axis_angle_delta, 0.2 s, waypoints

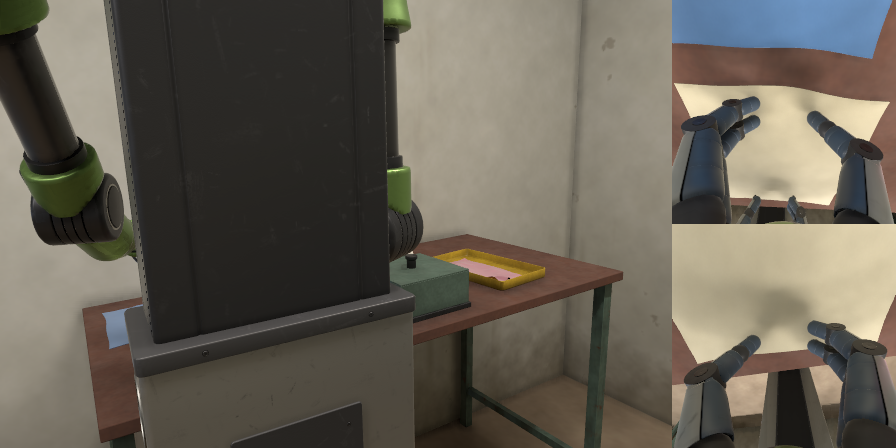R 366 -11 26, 0 -2 -100, -2 -100 2, 52, tips 0 -35 145, 12 34 147, -12 34 147. L 562 -14 25, 0 3 -100, -1 -100 -3, 52, tips 0 35 146, 12 -34 147, -12 -34 147. Base. Camera -542 132 474, 88 -42 -20, -44 -90 -4

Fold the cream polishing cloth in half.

right position: 0.0 0.1 -0.4; rotation: -0.73 0.11 0.68 0.6; thumb: 0.0 0.0 0.0; index: 0.0 0.0 0.0; middle: 0.0 0.0 0.0
left position: 0.0 0.0 -0.4; rotation: -0.61 -0.14 0.78 0.4; gripper: 5.2; thumb: 0.0 0.0 0.0; index: 0.0 0.0 0.0; middle: 0.0 0.0 0.0
base: 0.0 0.1 0.0
